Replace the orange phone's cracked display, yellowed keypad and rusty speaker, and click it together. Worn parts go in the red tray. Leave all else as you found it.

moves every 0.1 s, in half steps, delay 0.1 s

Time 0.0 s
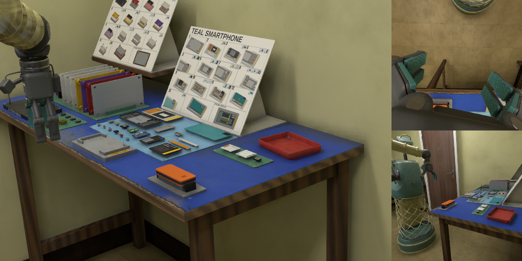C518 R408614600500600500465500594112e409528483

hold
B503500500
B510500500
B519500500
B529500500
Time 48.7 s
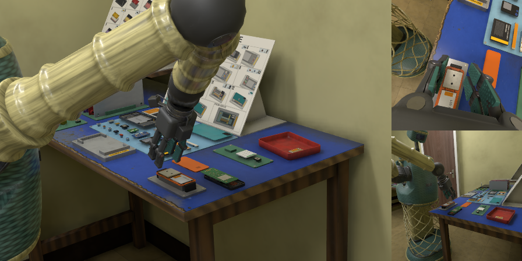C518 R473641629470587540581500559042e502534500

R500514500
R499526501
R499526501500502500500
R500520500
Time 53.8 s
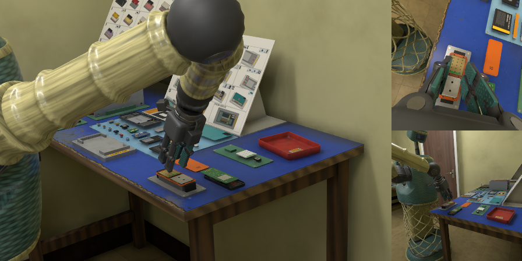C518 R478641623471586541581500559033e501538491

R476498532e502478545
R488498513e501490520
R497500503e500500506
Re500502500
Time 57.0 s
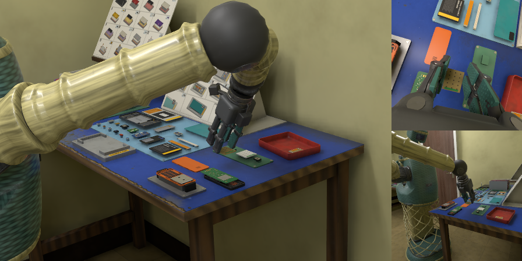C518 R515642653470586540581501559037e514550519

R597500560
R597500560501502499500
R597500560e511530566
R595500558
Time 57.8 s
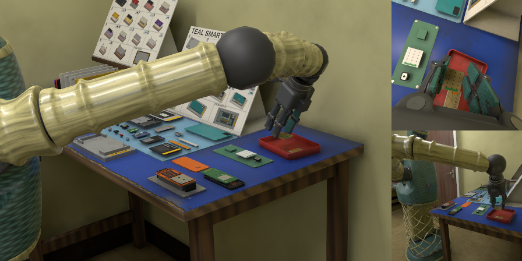C518 R552643675470586540582501558037e519564544

R513508509
hold
hold
hold
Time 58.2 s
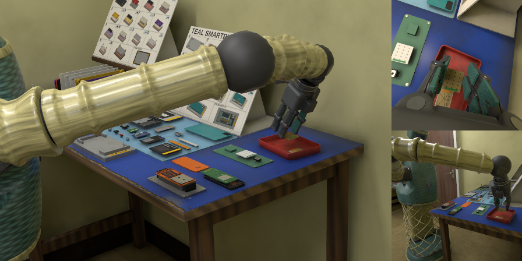C518 R555644677471587541582500557037e519567548

R499508499500502500500
R497518497
R497530497500502500500
R499534499500502500500e501510501
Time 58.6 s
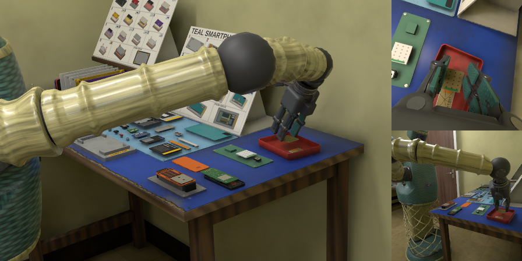C518 R554647676472587541582500557037e519568548

R500528500
R499516501
R500508500
hold
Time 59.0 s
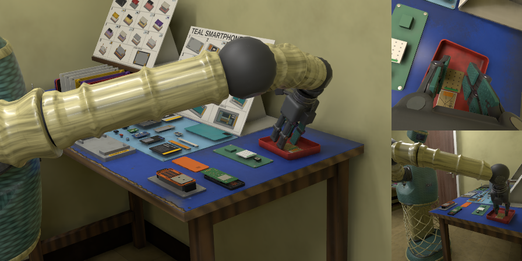C518 R554652676472587541583500556037e519570548

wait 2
R500500500
R500500500500500500510
R500500500500500500504
R500496500
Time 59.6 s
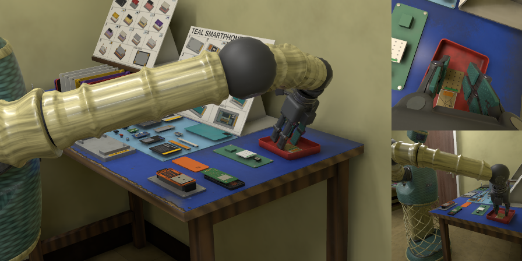C518 R554652676472587541583500556043e519570548

R499486501
R497476500
R491462498499500499500
R478454494497498497500
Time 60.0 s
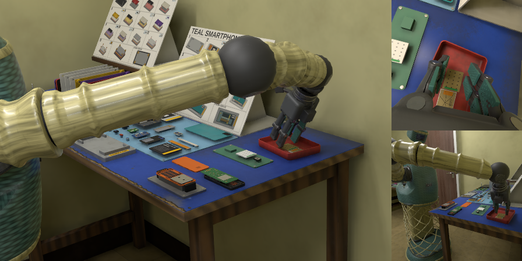C518 R554650676472587541583500556041e519569548

R448464486
R422480476499498499500e491450459
R408492468499498499500
R402496469496498499500
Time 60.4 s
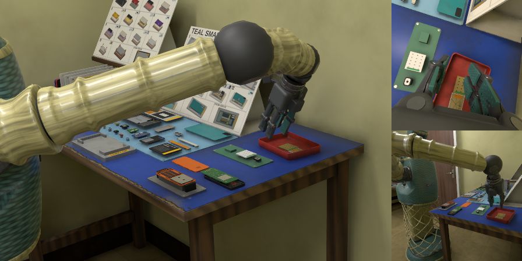C518 R544643673473588540582500557041e518560542

R408504471496496499500
R421508475
R450514484497498500500
R475516491
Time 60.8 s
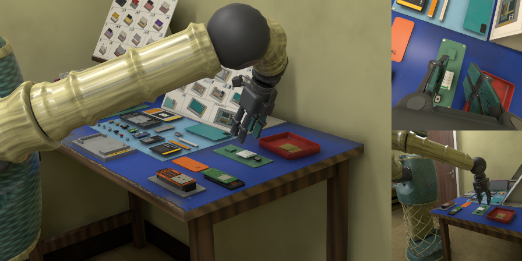C518 R523643667474589538581499558041e515551534

R493512499
hold
hold
R499500501
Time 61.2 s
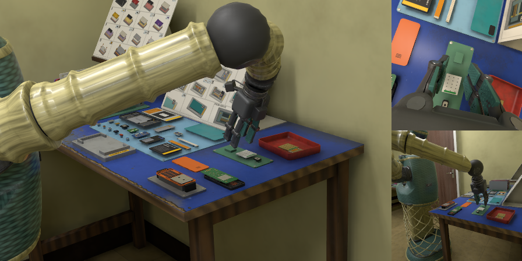C518 R522645666473589537581500559041e515552534

hold
hold
R499514501
R499528504e502508510
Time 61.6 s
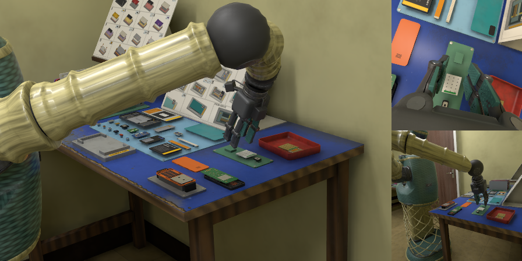C518 R522645666473589537581500559041e515552534

R500528503
R500518500
R500508500
hold
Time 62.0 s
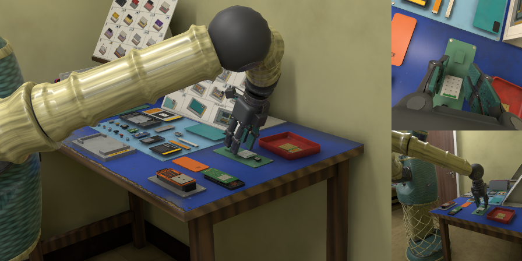C518 R522650667473589537581500559041e516554536

hold
hold
R500500500500500500497
R500500500
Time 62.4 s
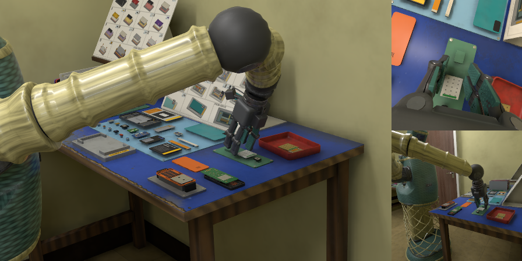C518 R522651667473589537581500559041e516554536

R500500500500500500492
hold
R500496500
R500488500500500500495
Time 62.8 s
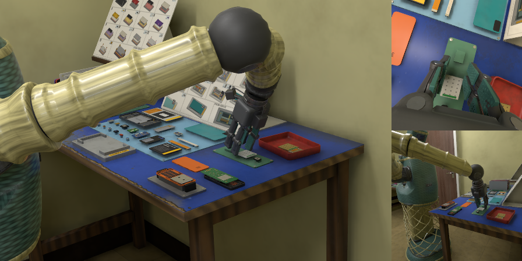C518 R522651667473589537581500559037e516554536

R496474499501500501500
R482458490502500504500
R466450475503498505500
R441460458503498505500e489472450
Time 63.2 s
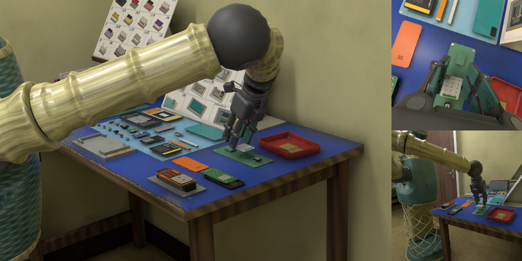C518 R518643664471588538581501559037e515551531

R423480445502500507500e487472443
R415494442502500507500
R412500440502498507500
R413500438502498507500
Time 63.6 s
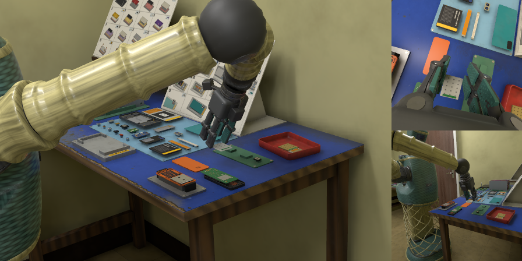C518 R501640652468586540581503559037e512546518

R413500438502498507500e486486444
R412498440502498507500
R412500440502498507500
R420504445502500507500
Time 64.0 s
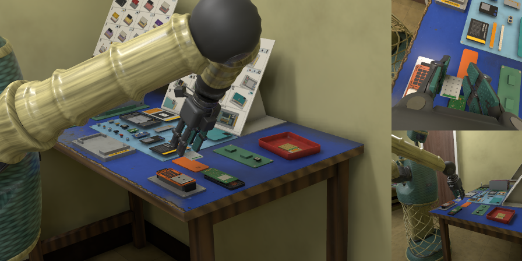C518 R481640639464584541580505560037e508543506

R432506453502500507500
R453510469500498506500
R475512483499498504500e498504490
R490510493e500502500
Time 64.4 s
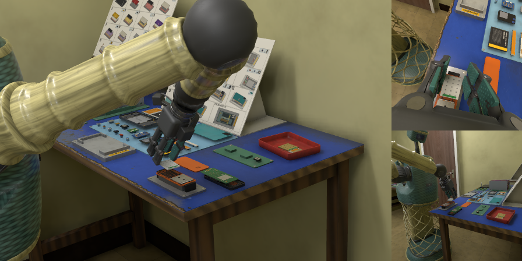C518 R471642632461582542580507560037e507543500

R499504499e501502499
hold
hold
R500510503
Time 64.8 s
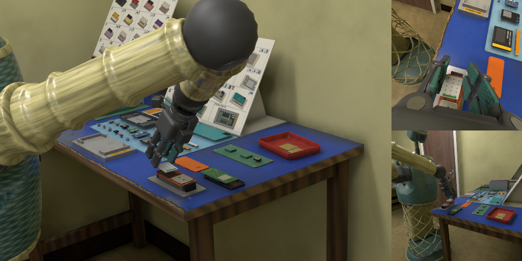C518 R471642632460582542580508560037e507544500

R497518503
R499518501
R501512501
R506506503
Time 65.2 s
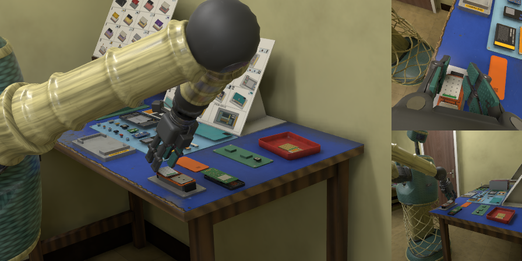C518 R471646632460582542579508560037e508545501

R507502504501500499500
R503500500508500494500
R498500496514500491500
R501500493514500496500
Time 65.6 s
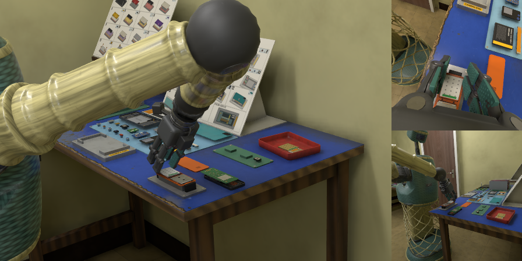C518 R471646632463581546580502560037e507545499

R504502493511500502500
R504502493507500504500
hold
hold
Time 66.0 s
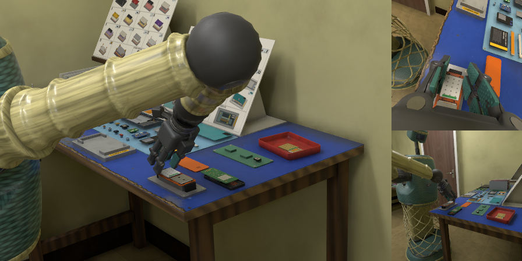C518 R472646631462577551580499560037e507550494

R500500500
R500500500499500499510
R500500500500500500505
hold
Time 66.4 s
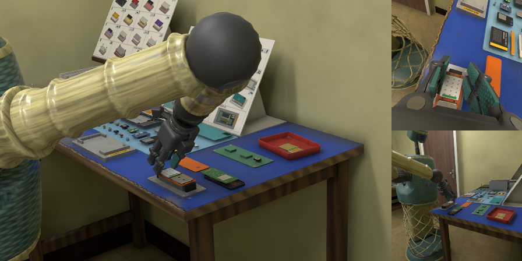C518 R472646631462577551580499560046e507550494

hold
R500498503499500499500
R500490503496500496500
R503482503491500495500e488454522
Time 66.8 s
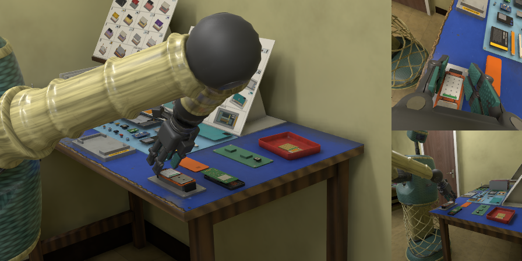C518 R472646631463578550580499560042e507550494

R524482500484500488500e483438531
R548486497478500483503e481434539
R561492495475502480500
R562500494472502480500
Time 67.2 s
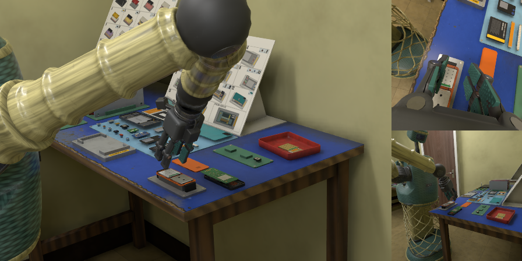C518 R479642631470587540580500560045e504539500

R561502495472500480500
R561504495473500479500
R562506494473502479500
R562506494473502479500
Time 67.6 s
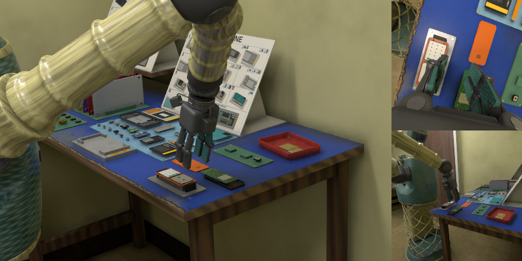C518 R494643629485597520580500559045e500525514

R565508494473500479500
R565512494475500480500e484466572
R542516498481502485500e487472566
R514518499487502491500e490484550
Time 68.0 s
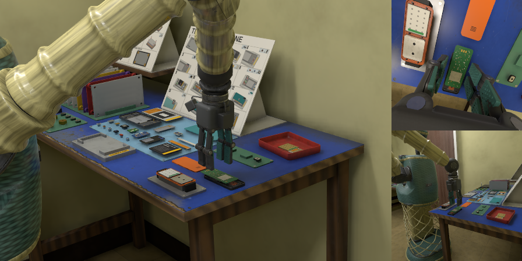C518 R506645627497600504581500559045e498520525

R500514500493500493500e495492530
Re498496511
hold
hold
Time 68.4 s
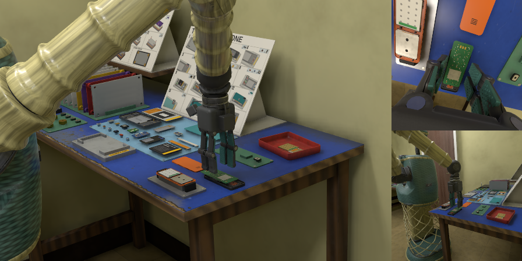C518 R506648627500600500581500559045e497517532

R499514501
R499528501
R500528500
R500518500
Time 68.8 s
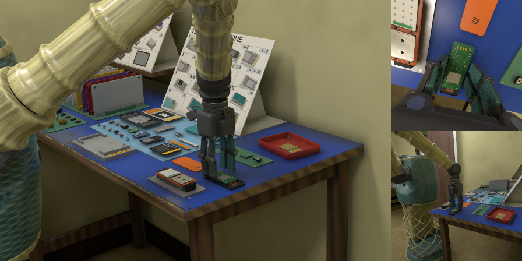C518 R506652627500600500581500559045e498519534

hold
R499502501
hold
hold
R500500500500500500491
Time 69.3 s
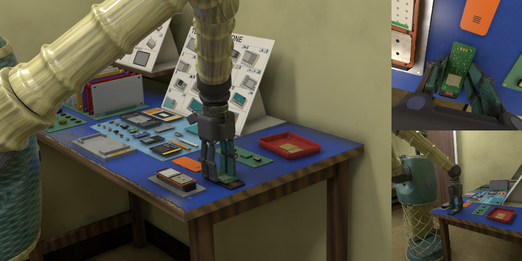C518 R506653627500600500581500559045e499520534

hold
hold
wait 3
R500498500
R499486499500500500494
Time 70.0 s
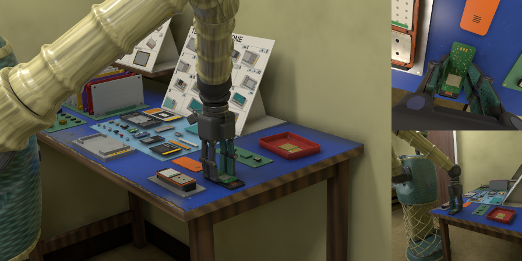C518 R506653627500600500581500559042e499520534

R493472499
R470466495
R444468488e472464489
R415478481e469458496
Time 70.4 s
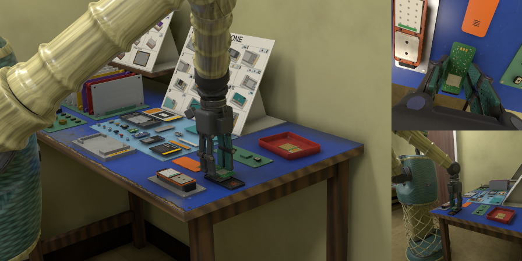C518 R503649627500600500581500559041e497517532

R400492477e468460503
R407504478e474468511
R424512483e481480515
R457514491e495494514
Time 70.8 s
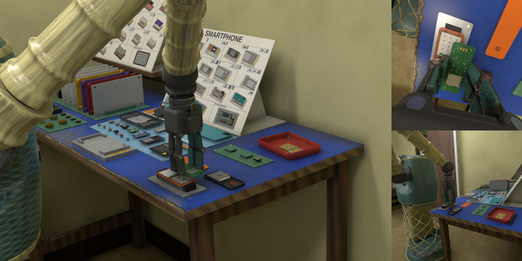C518 R482646622501600500581499559041e489507534

R486518498e503504511
R500512500
hold
hold
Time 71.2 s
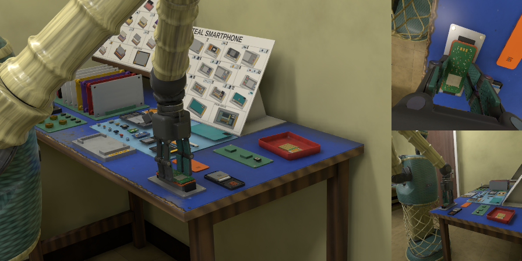C518 R479649622500600500581500559041e489508535

hold
R499500501500500500510
R499498501500500500504
hold
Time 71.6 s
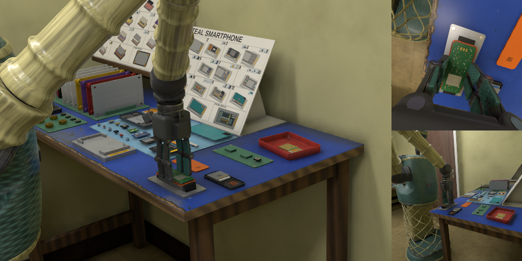C518 R479649622500600500581500559043e489508535

R500492500
R500486500
hold
R500498500
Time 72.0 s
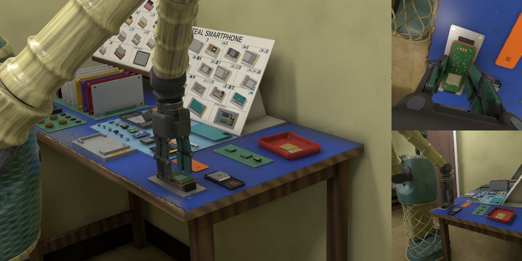C518 R479647622500600500581500559046e489507534

R501502499500500500478
hold
hold
hold
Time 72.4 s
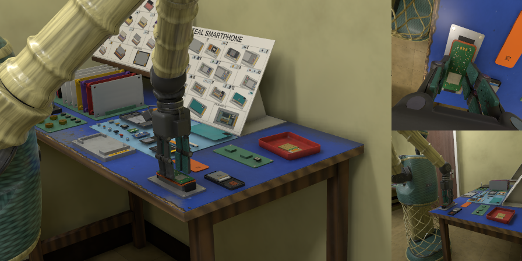C518 R479647621500600500581500559025e489507534

R500500503
R499510501
R500520500
R500516500
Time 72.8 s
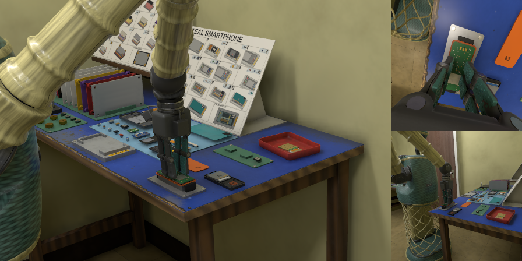C518 R479648622500600500581500559024e489508535

hold
hold
R500500500500500500509
R500488500
R506480500
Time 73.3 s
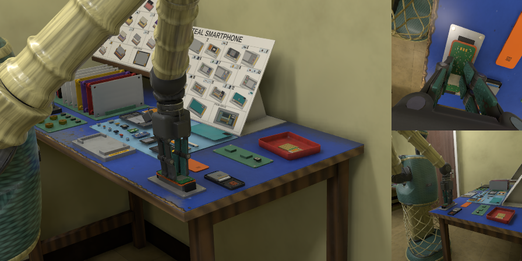C518 R479648622500600500581500559028e489508534

R516478501
R543486503
R570492506500500500522e516518482
R588498506e522526482
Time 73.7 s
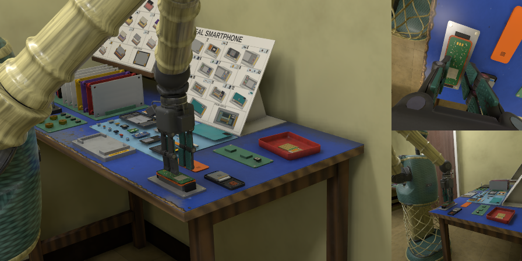C518 R485644622500600500581500559036e491510529

R597500506e526532483
R592510505e526534489
R578518506
R546524506
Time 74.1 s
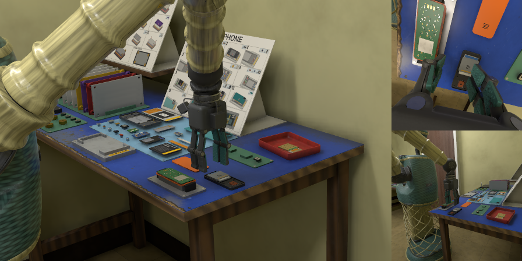C518 R505646623499600500581500559055e496517526

R514522502
R499514501
R497504500
hold
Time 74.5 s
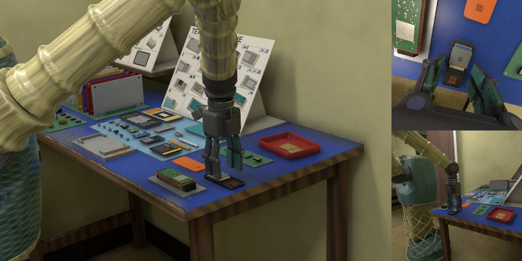C518 R509649623500600500581500559055e498519528

hold
R499514501
R499528501
R500530500
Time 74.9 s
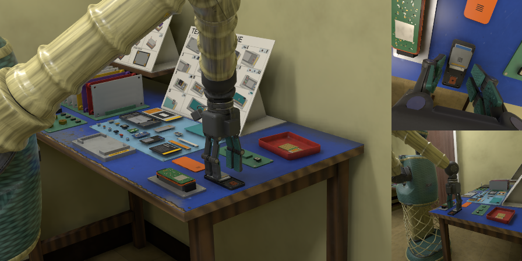C518 R509651623500600500581500559055e499520529

R500518500
R499508501500500500500
R499502501
hold
